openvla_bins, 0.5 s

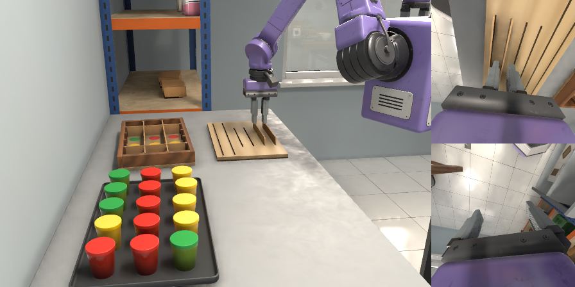R 711 -414 1468, 1 94 35, -84 19 -50, 94. L 133 -75 1235, 1 94 34, -99 4 -10, 20. Base. Camera 425, -1 -94 -35

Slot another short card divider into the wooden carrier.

128 128 128 128 128 128 255 129 147 134 128 128 128 54 128 128 128
